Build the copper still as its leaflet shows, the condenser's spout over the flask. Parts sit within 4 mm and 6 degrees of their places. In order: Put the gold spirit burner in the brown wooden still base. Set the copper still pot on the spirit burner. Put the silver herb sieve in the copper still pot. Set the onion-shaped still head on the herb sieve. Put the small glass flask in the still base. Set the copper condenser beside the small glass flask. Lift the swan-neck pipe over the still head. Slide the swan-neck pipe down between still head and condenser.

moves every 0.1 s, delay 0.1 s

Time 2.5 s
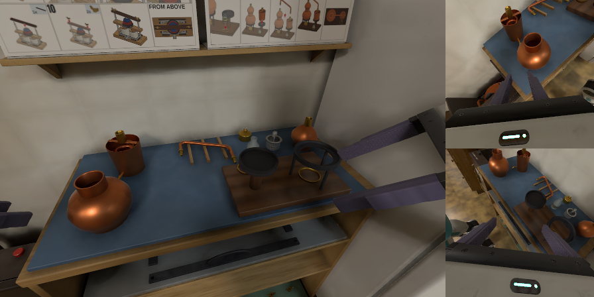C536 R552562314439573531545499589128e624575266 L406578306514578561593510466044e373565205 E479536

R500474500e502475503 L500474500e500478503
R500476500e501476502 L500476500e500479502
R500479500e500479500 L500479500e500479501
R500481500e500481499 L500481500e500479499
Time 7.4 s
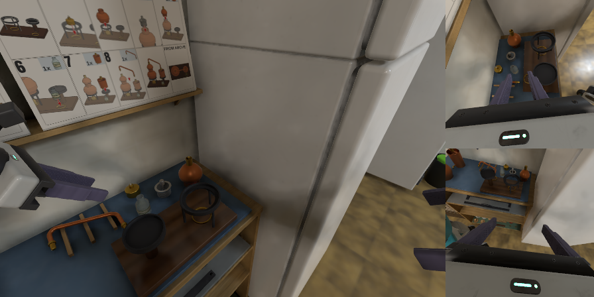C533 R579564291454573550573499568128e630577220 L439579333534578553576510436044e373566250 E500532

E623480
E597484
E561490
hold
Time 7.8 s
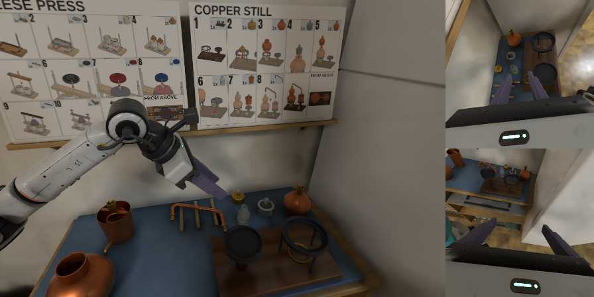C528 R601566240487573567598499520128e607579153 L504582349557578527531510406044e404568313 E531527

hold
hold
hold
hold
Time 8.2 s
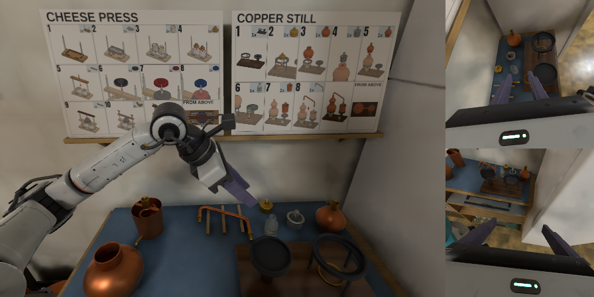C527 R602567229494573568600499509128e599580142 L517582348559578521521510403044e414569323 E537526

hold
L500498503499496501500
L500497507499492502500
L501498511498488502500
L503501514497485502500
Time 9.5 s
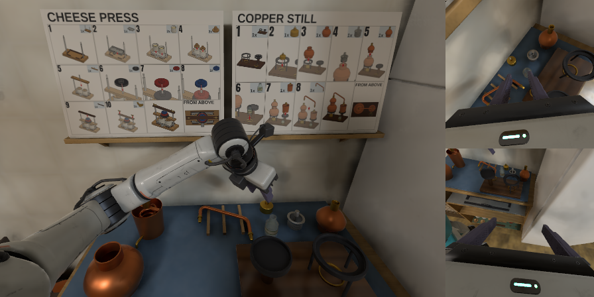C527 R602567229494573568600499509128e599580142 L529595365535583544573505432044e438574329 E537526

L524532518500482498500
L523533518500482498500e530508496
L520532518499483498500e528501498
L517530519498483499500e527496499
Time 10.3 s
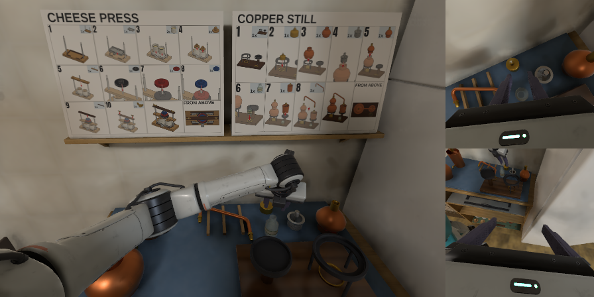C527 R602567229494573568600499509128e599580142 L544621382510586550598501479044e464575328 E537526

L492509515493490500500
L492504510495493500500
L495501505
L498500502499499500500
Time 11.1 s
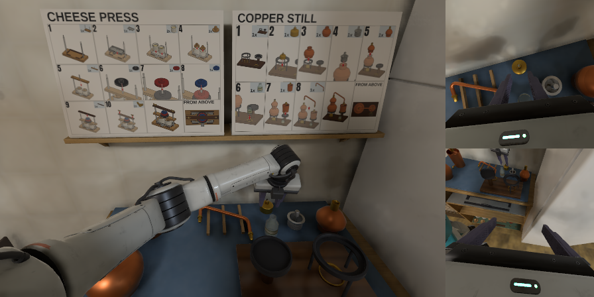C527 R602566229494573568600499509128e599580142 L541624388503591542600500493044e471572327 E537526

L502510517
L502509516
L502507514500501500500
L502506511
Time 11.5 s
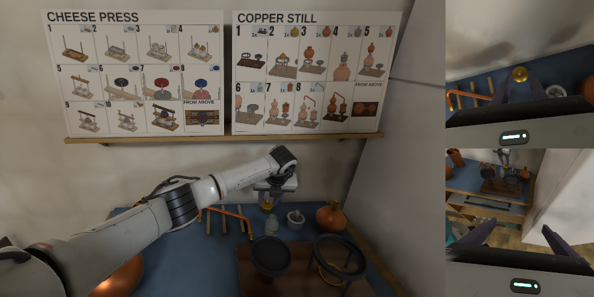C527 R602566229494573568600499509128e599580142 L541628395503591541600500493044e476570327 E537526

L501503507
hold
L500500500
L500500500500500500460
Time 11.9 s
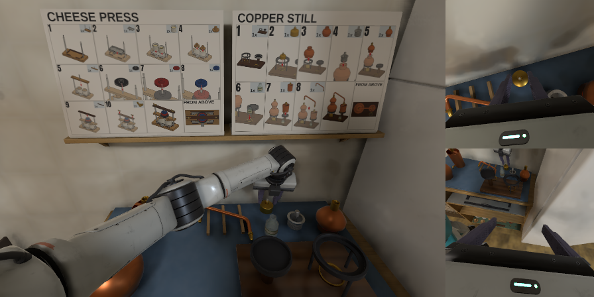C527 R602566229494573568600499509128e599580142 L542629398503591541600500492044e478569326 E537526

L500501500500500500460
L500500500500500500460
hold
hold
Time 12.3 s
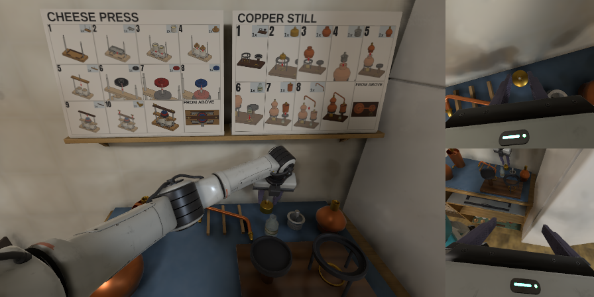C527 R602566229494573568600499509128e599580142 L541629398503591541600500492034e478569326 E537526

L500500500500500500477
hold
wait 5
L500494497
L500488492
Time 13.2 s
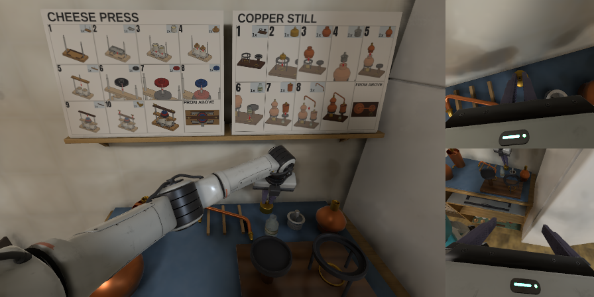C527 R602566229494573568600499509128e599580142 L541629398503591542600500492015e478569326 E537526

L499485483
L501486473500501500500
L510486468500505500500
L520484467500510500500
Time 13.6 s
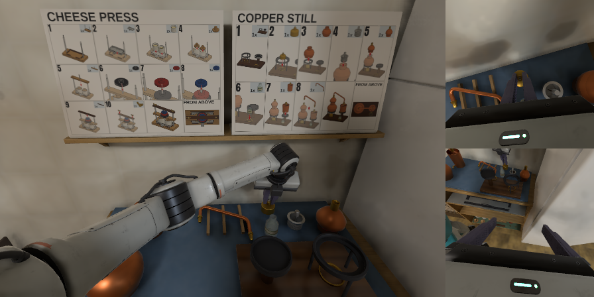C527 R602566229494573568600499509128e599580142 L542624390504591542600500491015e473570327 E537526

L528480465499514500500
L531476463499517500500
L528474463500519500500
L522473464500519500500
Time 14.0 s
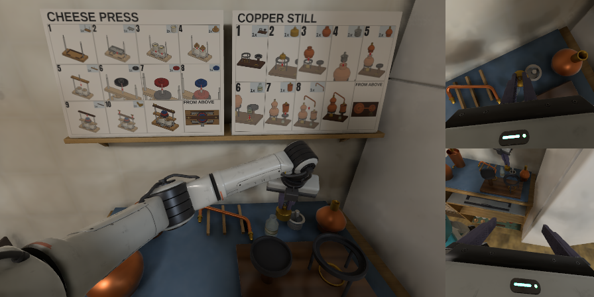C527 R602566229494573568600499509128e599580142 L553615375512591540596500471015e474570327 E537526

L517472466500519500500
L515471466500519500500
L513473466500519500500
L513477464499519500500
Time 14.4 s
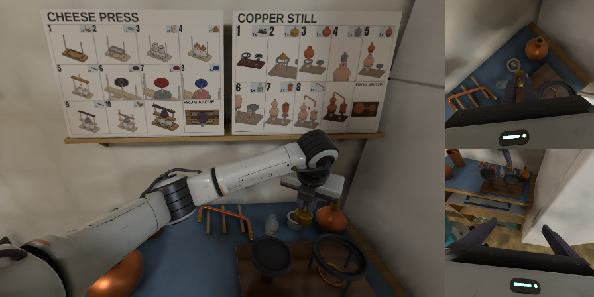C527 R602566229494573568600499509128e599580142 L561603359523591536583501445015e475566328 E537526

L515484462499519500500
L517489460500518500500e510500496
L516497462500516501500e511504494
L514505466500514500500
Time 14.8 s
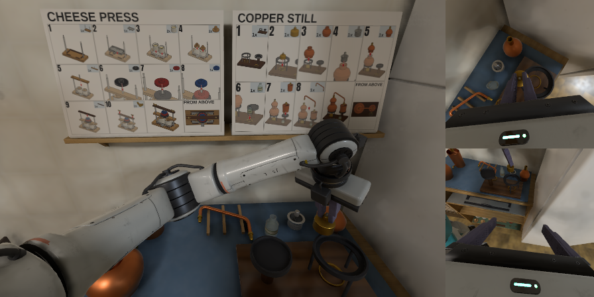C527 R602566229494573568600499509128e599580142 L568596343532591528565500424015e477565328 E537526

L510514477500510500500
L506522488500505500500
L503527495
L500528499
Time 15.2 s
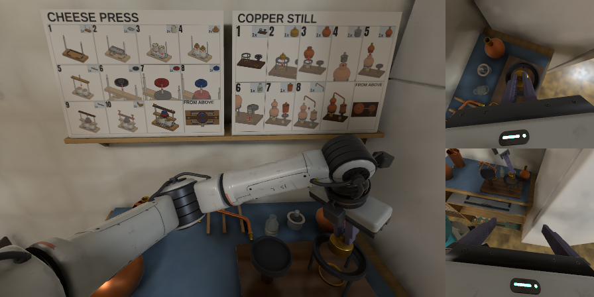C527 R602566229494573568600499509128e599580142 L572601332535591523552501415015e479568326 E537526

L499528500
L500528500
L500526500
L500522500
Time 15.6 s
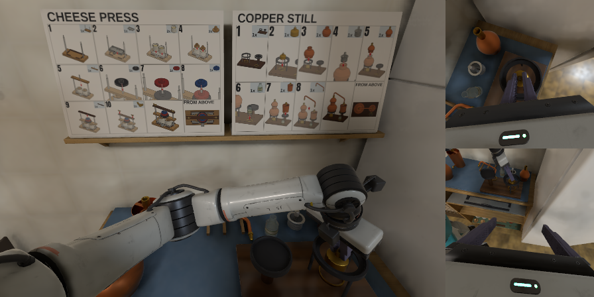C527 R602566229494573568600499509128e599580142 L572614332535591522552501415015e477574324 E537526

L500512500
L500503500
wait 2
L500501499
L500503499
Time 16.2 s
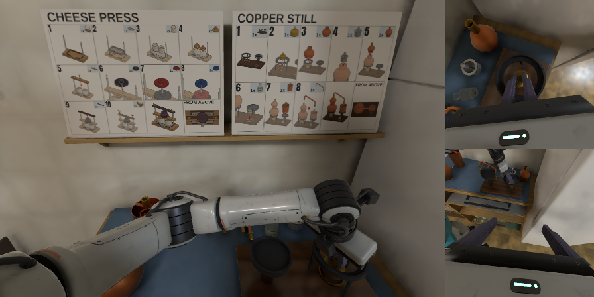C527 R602566229494573568600499509128e599580142 L572620332535591523552501415015e476577323 E537526

L500504499
L500504499
L500505500
L500505500
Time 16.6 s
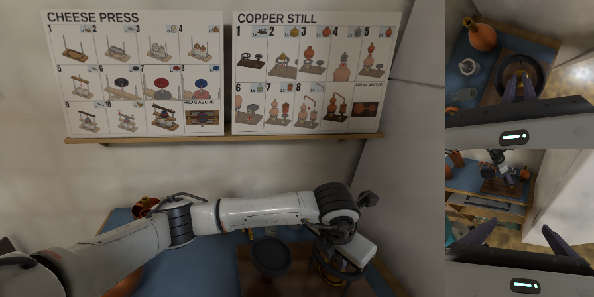C527 R602566229494573568600499509128e599580142 L572621331535591523552501415015e476578323 E537526

L500504500
L500503500
L500503500
hold
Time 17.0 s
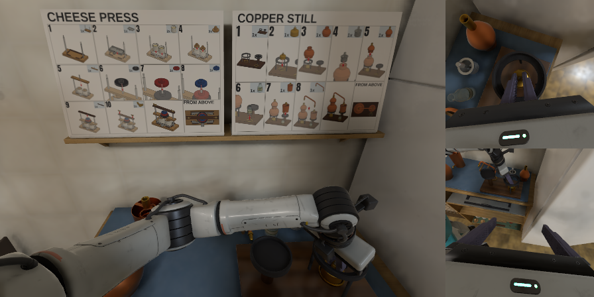C527 R602566229494573568600499509128e599580142 L572624331535591522552501415015e475578323 E537526

L499501500499500500510
L499501500499500500508
L500501500500500500500
hold
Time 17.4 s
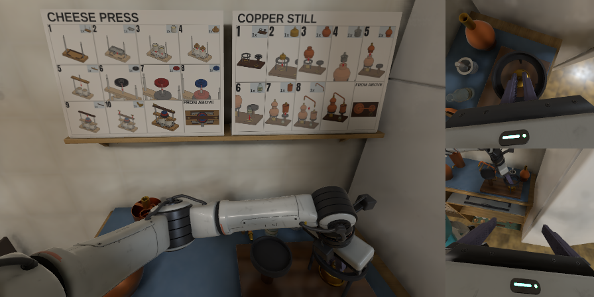C527 R602567229494573568600499509128e599580142 L572624331536591522552500415015e475579323 E537526

hold
hold
hold
hold
L496489498
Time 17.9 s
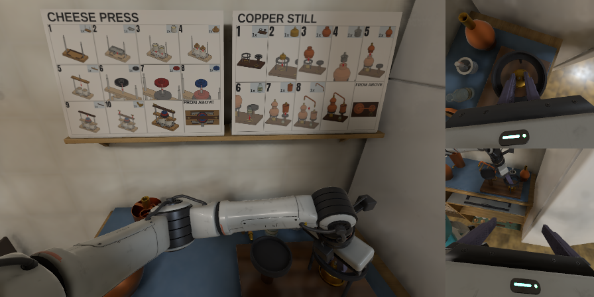C527 R602566229494573568600499509128e599580142 L572624331536591522552500415023e475579323 E537526

L491478495
L488470493
L486467492500500500540
L482466493500500500540
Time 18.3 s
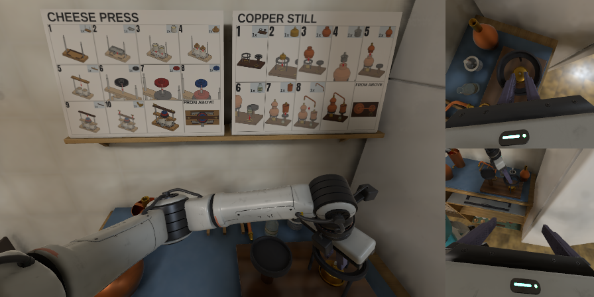C527 R602566229494573568600499509128e599580142 L568614329536591522552500415023e474576325 E537526

L475467495500500501540
L467468496500501501540
L460470497500501501527
L455474499501501501500e464481514
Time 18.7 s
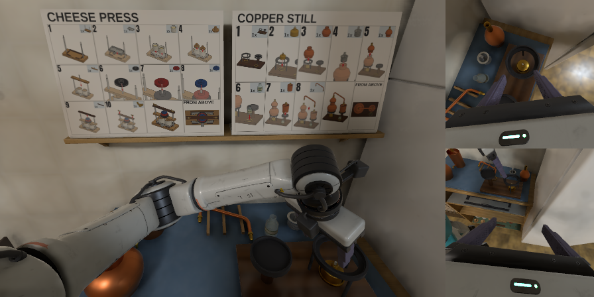C527 R602567229494573568600499509128e599580142 L556599327536590522551501414086e468571329 E537526

L453477500e457473515
L451481500e454478510
L450484500499501501500
L449486501
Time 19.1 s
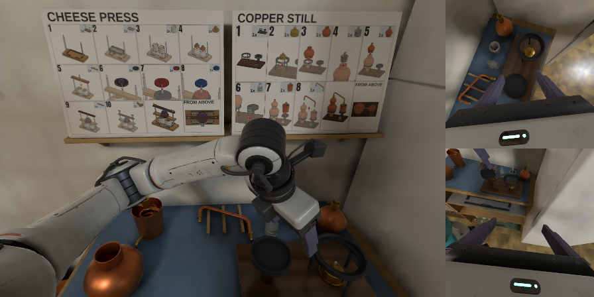C527 R602566229494573568600499510128e599580142 L535590326537590523550502414086e450563334 E537526

L448488502
L448490502500501501500
L447492502
L447494503499501501500
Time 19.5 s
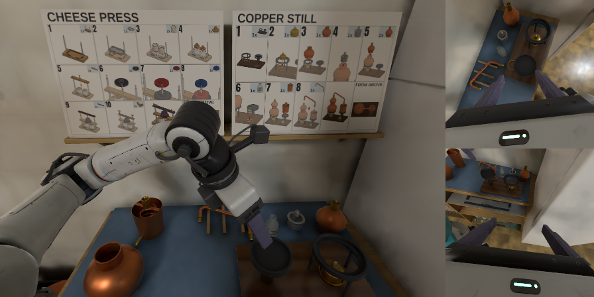C527 R602567229494573568600499510128e599580142 L513584327537590523549502413086e427559331 E537526

L448496503
L449497503
L450498503499501500500
L450499503e442447428
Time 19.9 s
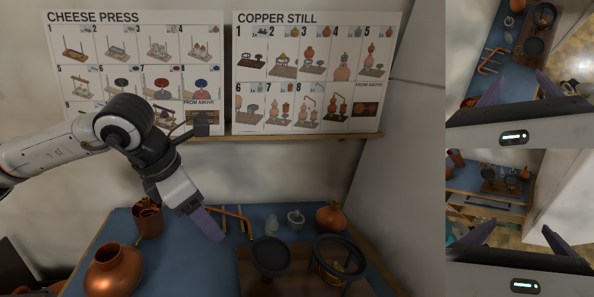C527 R602567229494573568600500510128e599580142 L490583328537590522548501412086e398548316 E537526

L449500502500501500500e456457423
L448502502
L447505502
L447508501500501500500
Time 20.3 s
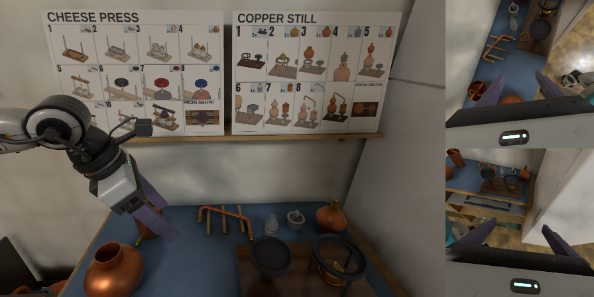C527 R602567229494573568600499510128e599580142 L468583329538590521547501412086e377529283 E537526

L448512500
L450516499500502500500
L452520498
L455524497499502501500
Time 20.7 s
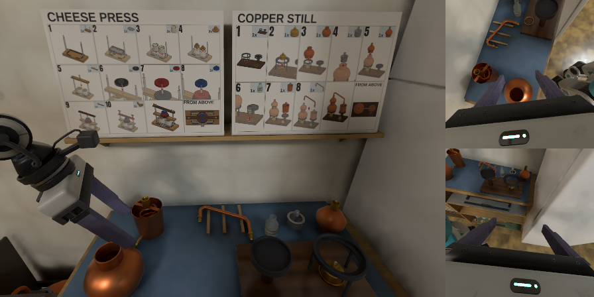C527 R602566229494573568600499510128e599580142 L446589329540589521545500411086e374527257 E537526

L460527495499502501500e500510475
L470525495500501500500
L480519496
L489511497
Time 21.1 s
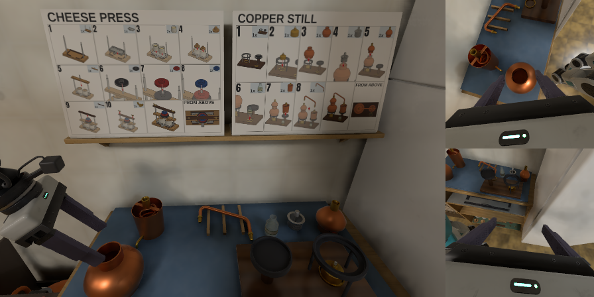C527 R602567229494573568600499509128e599580142 L431600327542589520544500410086e374531245 E537526

L496504499500500501500
hold
L500500501
hold
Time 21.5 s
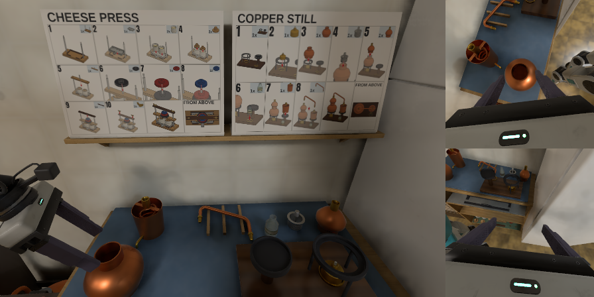C527 R602567229494573568600499509128e599580142 L429602326541589520544500410086e374532243 E537526

L503506502
L507513503
L509517503
L509518504
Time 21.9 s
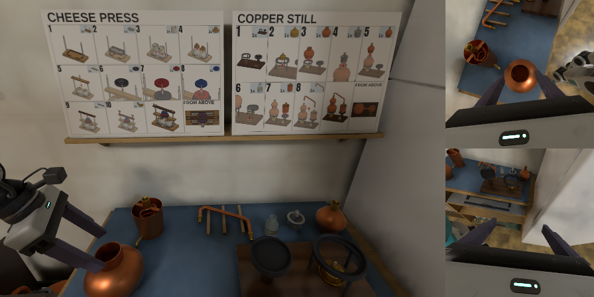C527 R602567229494573568600499509128e599580142 L430605327541589520544500410086e374532245 E537526

L508516504
L506514503
L504509502
hold
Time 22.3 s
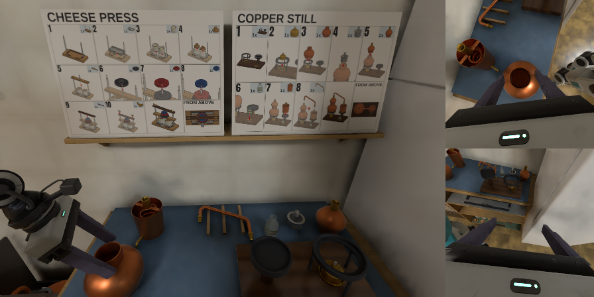C527 R602567229494573568600499509128e599580142 L434612329541589519544500410086e373532251 E537526

hold
L500499499500500500460
L500499500500500500460
L500500500500500500460
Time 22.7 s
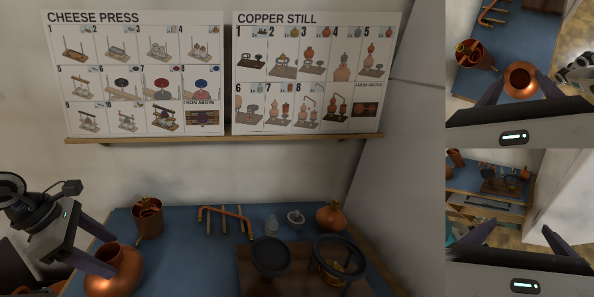C527 R602567229494573568600499509128e599580142 L434612329541589520544500410086e373532251 E537526

hold
L500500500500500500460
L500500500500500500490
L500500500500500500490
L500500500500500500490
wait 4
L500489500e500503496
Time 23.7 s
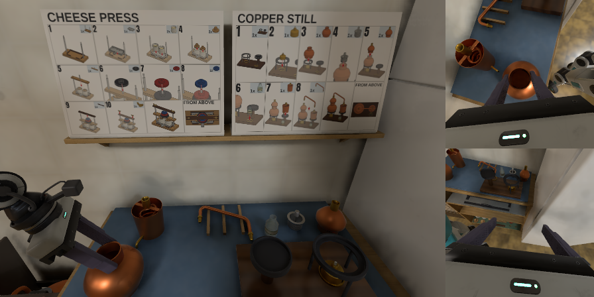C527 R602567229494573568600499509128e599580142 L434612329541589520544500410058e373532251 E537526

L501477500
L506468501501502500500
L513464499501503499500
L525464500501505499500
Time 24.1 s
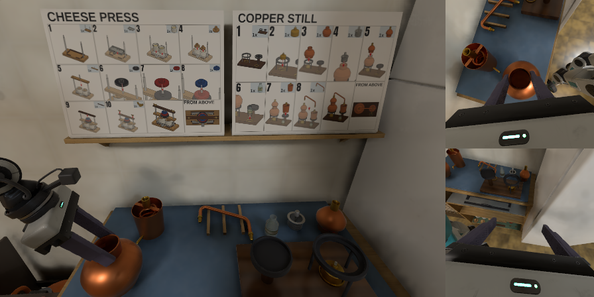C527 R602567229494573568600499509128e599580142 L435604329540590519543500409058e373532250 E537526

L535467500500506500500
L543472501500505500500e498501533
L547476501501504499500
L548479501501503498500
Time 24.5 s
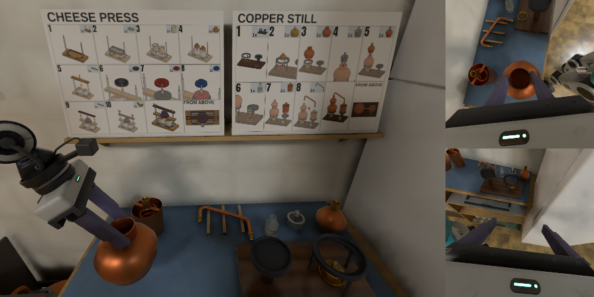C527 R602567229494573568600499509128e599580142 L449591328541590515536500407058e373530260 E537526

L549481501500503499500
L550482501
L550483501501502499500
L551483501501502498500
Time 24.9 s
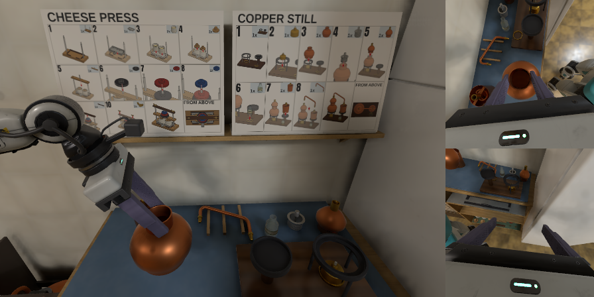C527 R602567229494573568600499509128e599580142 L470583329541590514532500405058e377532284 E537526

L551484502500502498500
L552485502
L552485501500502499500e558525557
L552485500
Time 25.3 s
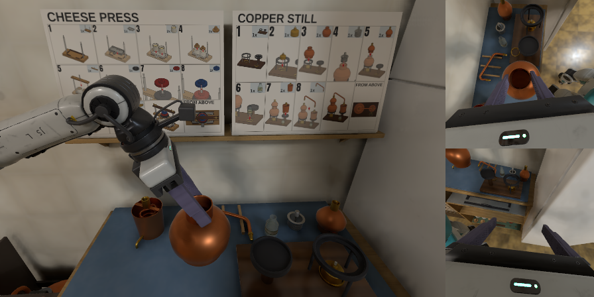C527 R602567229494573568600499509128e599580142 L492576330542590513530500404058e395544313 E537526

L552486500
L552489500500502498500
L552489501
L551490500500502499500
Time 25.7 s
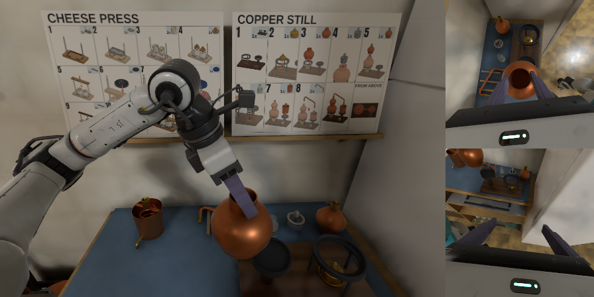C527 R602567229494573568600499509128e599580142 L515572331542590512527500404058e422550331 E537526

L551491500
L552493500501502499500
L552495501501502499500
L552499501500502499500
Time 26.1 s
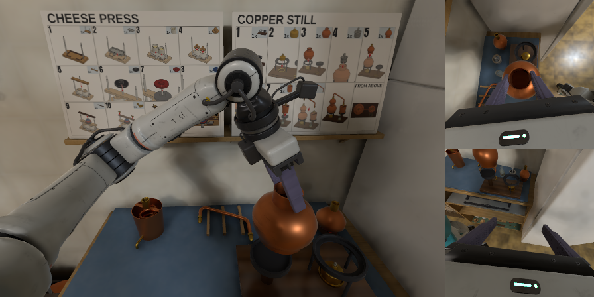C527 R602567229494573568600499509128e599580142 L538569331543590511525500403058e447548336 E537526

L551503500500502499500
L550509500500502499500
L546514500500502499500
L536520500501503499500
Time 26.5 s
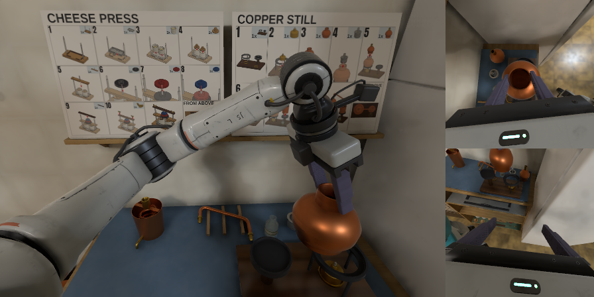C527 R602567229494573568600499509128e599580142 L561571331542590510522500403058e467547334 E537526

L525523499
L513522500500501499500
L504519500
L499511500
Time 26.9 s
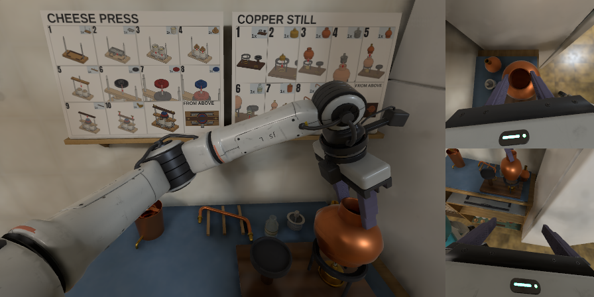C527 R602567229494573568600499509128e599580142 L573581331543590509520501402058e475550331 E537526

L499502500
hold
hold
hold
L500500499
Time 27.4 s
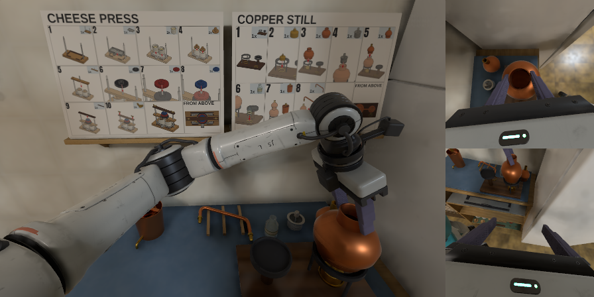C527 R602567229494573568600499509128e599580142 L573584331543590509520500402058e474552331 E537526

L500502499
L500503499
L500503499
L499503499
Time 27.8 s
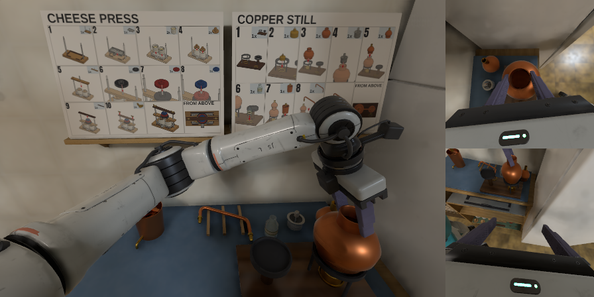C527 R602567229494573568600499509128e599580142 L573586331543590509520500402058e474553331 E537526

L499503500
L500503500
L500503499
L500501499
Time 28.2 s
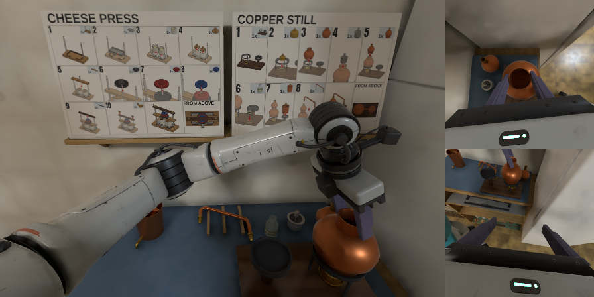C527 R602567229494573568600499509128e599580142 L573588331543590509520500402058e474554331 E537526

L500501500500500500524
hold
hold
L500500500500500500500
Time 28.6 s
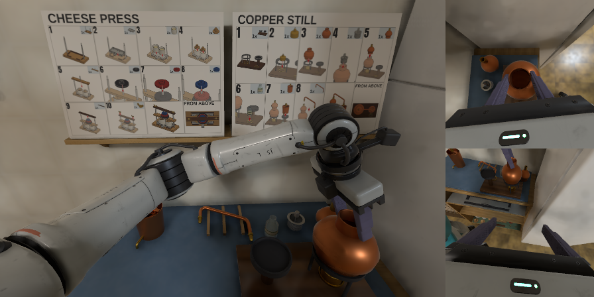C527 R602567229494573568600499509128e599580142 L573588331544590509520500402058e474554331 E537526

hold
hold
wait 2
L494490499
L489479498
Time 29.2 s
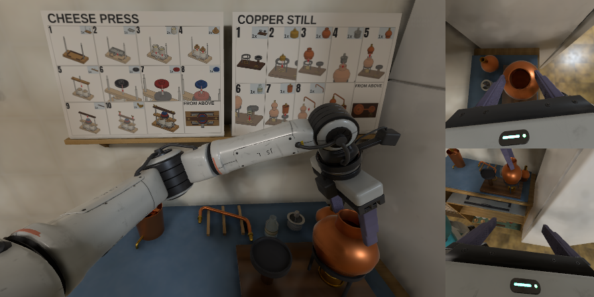C527 R602567229494573568600499509128e599580142 L573588331544590509520500402082e473554331 E537526

L486472499500499500500
L484472504500498500462
L484477514500496499500
L485484527500493499500
